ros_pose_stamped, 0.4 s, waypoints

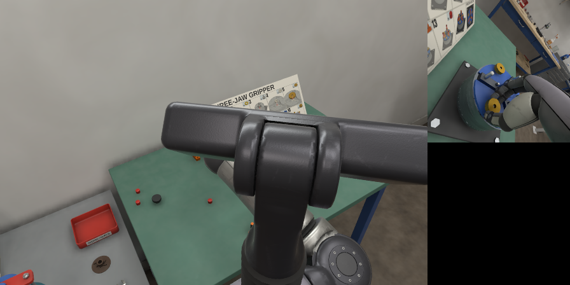R 502 -355 963, 0 0 -100, -34 -94 0, 19, tips 12 25 104, 20 56 105, 6 57 105, -8 34 53. Base. Camera -73 125 1721, 68 -35 -64, -50 -87 -5
pose: {position: {x: 0.5020, y: -0.3551, z: 0.9626}, orientation: {x: -0.985, y: 0.173, z: 0.000, w: 0.002}}
gripper: {position: 0.0188}
thumb: {thumb_x: 0.0116, thumb_y: 0.0248, thumb_z: 0.1039}
index: {index_x: 0.0196, index_y: 0.0556, index_z: 0.1047}
middle: {middle_x: 0.0057, middle_y: 0.0568, middle_z: 0.1050}
ring: {ring_x: -0.0083, ring_y: 0.0338, ring_z: 0.0529}
base: {forward: 0.0000, left: 0.0000, turn_left: 0.000}

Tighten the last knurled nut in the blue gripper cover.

pose: {position: {x: 0.5015, y: -0.3551, z: 0.9626}, orientation: {x: -0.755, y: 0.655, z: 0.001, w: 0.000}}
gripper: {position: 0.0041}
thumb: {thumb_x: 0.0139, thumb_y: 0.0404, thumb_z: 0.0989}
index: {index_x: 0.0184, index_y: 0.0485, index_z: 0.1026}
middle: {middle_x: 0.0053, middle_y: 0.0488, middle_z: 0.1022}
ring: {ring_x: -0.0083, ring_y: 0.0338, ring_z: 0.0509}
base: {forward: 0.0002, left: -0.0001, turn_left: 0.000}
